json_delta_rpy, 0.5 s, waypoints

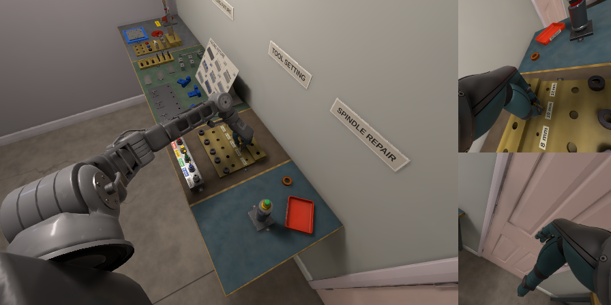R 345 -400 485, 0 0 -100, 100 0 0, 96, tips 15 -12 123, 21 106 124, 4 106 125, -13 107 122. L 477 509 53, 0 0 -100, -61 79 0, 0, tips 15 -34 125, 17 -52 126, 6 -44 69, -10 -41 61. Base. Head 63 56. Camera 192 63 783, 25 50 -83, 89 -45 0

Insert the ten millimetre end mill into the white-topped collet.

{"right": {"position": {"x": 0.0, "y": 0.1, "z": 0.2}}, "left": {"position": {"x": -79.0, "y": -16.6, "z": 54.8}, "rotation": {"roll": 0.0, "pitch": -0.3, "yaw": 0.1}, "thumb": {"thumb_x": 0.6, "thumb_y": -7.0, "thumb_z": -1.7}, "index": {"index_x": 0.2, "index_y": 3.1, "index_z": -1.9}, "middle": {"middle_x": 0.0, "middle_y": 0.0, "middle_z": 0.5}, "ring": {"ring_x": 0.0, "ring_y": 0.0, "ring_z": 0.7}}, "base": {"forward": 0.1, "left": 0.0, "turn_left": -0.1}}
